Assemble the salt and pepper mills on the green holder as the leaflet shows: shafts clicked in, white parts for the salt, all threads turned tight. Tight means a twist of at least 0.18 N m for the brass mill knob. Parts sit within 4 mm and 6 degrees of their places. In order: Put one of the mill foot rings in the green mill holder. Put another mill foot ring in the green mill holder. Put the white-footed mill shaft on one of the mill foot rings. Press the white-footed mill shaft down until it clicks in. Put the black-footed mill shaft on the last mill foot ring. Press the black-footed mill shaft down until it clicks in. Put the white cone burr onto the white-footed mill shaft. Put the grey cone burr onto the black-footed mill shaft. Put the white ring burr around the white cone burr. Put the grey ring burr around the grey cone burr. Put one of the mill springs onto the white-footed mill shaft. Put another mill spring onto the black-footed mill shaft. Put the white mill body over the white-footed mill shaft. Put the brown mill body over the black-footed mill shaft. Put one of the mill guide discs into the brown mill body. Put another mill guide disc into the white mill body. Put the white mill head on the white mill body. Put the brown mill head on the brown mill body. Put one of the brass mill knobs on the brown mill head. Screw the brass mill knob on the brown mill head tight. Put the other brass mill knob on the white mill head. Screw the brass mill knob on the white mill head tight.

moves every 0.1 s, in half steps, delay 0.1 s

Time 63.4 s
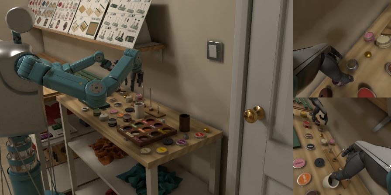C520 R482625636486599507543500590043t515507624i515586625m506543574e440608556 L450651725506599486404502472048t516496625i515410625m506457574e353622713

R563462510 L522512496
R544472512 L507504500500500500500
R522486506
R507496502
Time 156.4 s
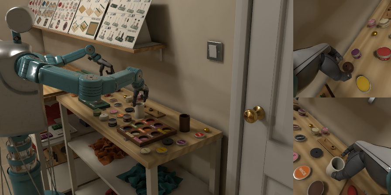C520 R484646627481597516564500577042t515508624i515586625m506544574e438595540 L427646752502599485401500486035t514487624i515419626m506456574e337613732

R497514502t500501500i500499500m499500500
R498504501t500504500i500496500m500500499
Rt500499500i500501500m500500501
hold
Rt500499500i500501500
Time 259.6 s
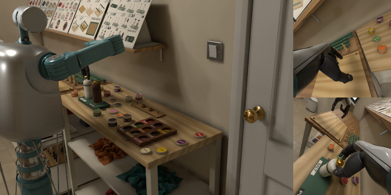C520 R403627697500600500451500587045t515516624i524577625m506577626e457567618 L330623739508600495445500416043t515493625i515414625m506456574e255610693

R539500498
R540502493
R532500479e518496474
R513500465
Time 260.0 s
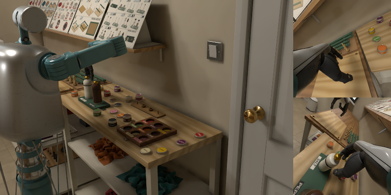C520 R409627695500600500451500587047t515516624i524579625m506577626e460568614 L330623739508600495445500416043t515493625i515414625m506456574e255610693

R495500456i499494500
R472502456i501489500
R451502462i502486500
R435502474i505485499
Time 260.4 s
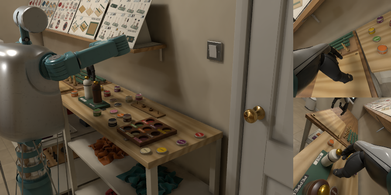C520 R412626690500600501454499589050t515516624i518586625m506577626e463566609 L330624740508600495445500416043t515493625i515414625m506456574e255611693

R426502488i508483499
R428502501i511481499m501501500
R444504509i510477498e475504537
R497502525i503492499m501490499e486506521
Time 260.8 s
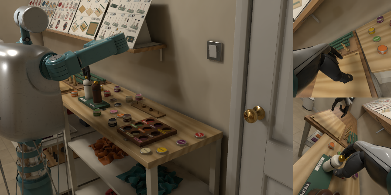C520 R402626690500600501454499589050t515516624i523577625m504585627e460565614 L330624740508600495445500416043t515493625i515414625m506456574e255610693

R527502535i500506501m501497499
R538502527i499509502m501499500
R540500510i498507501
R538500491m500501500
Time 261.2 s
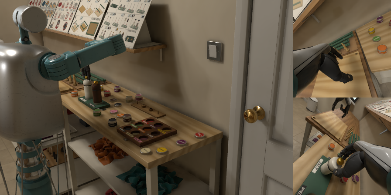C520 R405627696500600500451500587043t515516624i525574625m506576625e458567616 L330624739508600495445500416043t515493625i515414625m506456574e255610693

R532500479
R513500465
R492500456
R470500457i501492499e505482486
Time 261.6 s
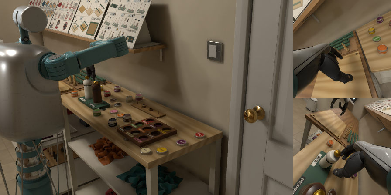C520 R412627693500600501452499588048t515517624i523583626m506577625e462568611 L330624739508600495445500416043t515493625i515414625m506456574e255610693

R449500463i502490499
R433502478i505492499
R437502500i504501501
R449508519i503503501m502508502
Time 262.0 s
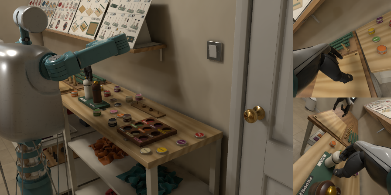C520 R407626687500600501454499589039t515516624i522572624m504570623e462564609 L330623739508600495445500416043t515493625i515414625m506456574e255610693

R472510536i501503501m502516505
R504510545i500503500m502518505
R530508543m502519505
R538502527m500505501
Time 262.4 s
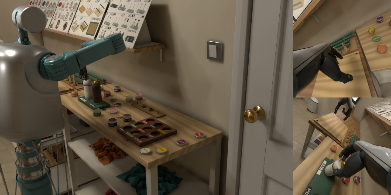C520 R401626692500600500451500587045t515517624i524575625m507577625e458566616 L329623739509600495445500416043t515493625i515414625m506456574e255610693

R540498510i500501500m499497499e508506491
R540500493m499494499e516498478
R532500479
R513500465
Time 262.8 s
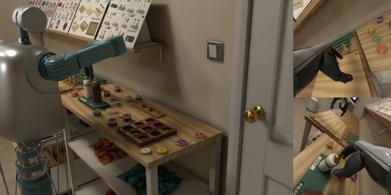C520 R409627695499600500451500587048t515516624i524579625m507579625e460568614 L330623739509600495445500416043t515493625i515414625m506456574e255611693

R495500456i500494500m500499500
R472502456i501490500
R451502462i502486500
R433502475i505486500
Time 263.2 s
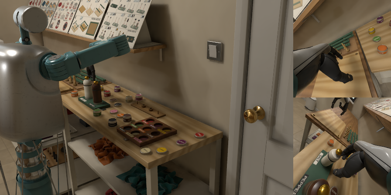C520 R412626690500600501454499589050t515516624i519585625m506577625e463566609 L330624740508600495445500416043t515493625i515414625m506456574e255611693

R424502490i507488499
R441504515i504501500m501505501
R465510534i502504500m502513504
R503510543i501506501m502518505
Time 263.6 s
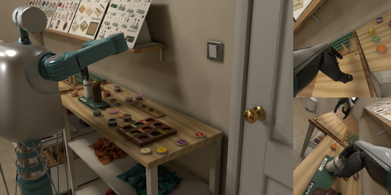C520 R401625688500600501453499588035t515516624i523570625m505564621e460564613 L330623738508600495445501416043t515493625i515414625m506456574e255610693

R524512542i500506501m502519506e489512518
R519508531m501512502
R499500518m499499500
Rm499494499
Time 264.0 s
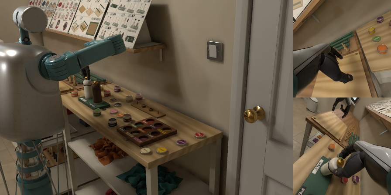C520 R403627696500600500451500587048t515517624i524576626m508583627e457567617 L330623739508600495445500416043t515493625i515414625m506456574e255610693

R498500504
hold
hold
hold
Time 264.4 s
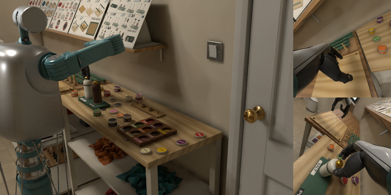C520 R402627697500600500451500587046t515516624i524577626m507578626e456567618 L330623739508600495445500416043t515493625i515414625m506456574e255610693

R495502504t500505500i500494500m500494500
R495504506
R496504505i500494500m500494500
Rt500504500i500494500m500494500
Rt500504500i500494500m500494500
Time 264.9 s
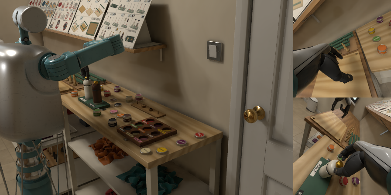C520 R402627698500600500451500587036t515521624i524571626m507572626e456567619 L330623739508600495445500416043t515493625i515414625m506456574e255610693

R500500500t500504500i500494500m500494500
Rt500499500i500494500m500494500
Ri500494500m500494500
Ri500494500m500494500
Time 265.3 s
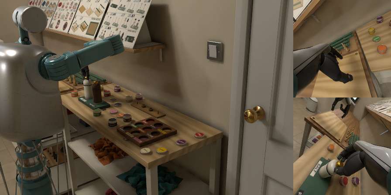C520 R402627698500600500451500587027t515522625i524564626m507564626e456567619 L330623739508600495445500416043t515493625i515414625m506456574e255610693

Ri500493500m500494500
Ri500493500m500494500
Ri500493499m500494499
Rt500507499i499497498m500497498
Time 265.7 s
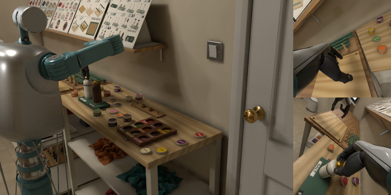C520 R402627698500600500451500587021t515521624i524556626m507558626e456567619 L330623739508600495445500416043t515493625i515414625m506456574e255610693

R502500499500504500500t501516497i498494497m499494496
R502500499500522500500t502525494i497491496m499490495
R500500500500542500500t501518496i498492497m499491496
R500500500500554500500
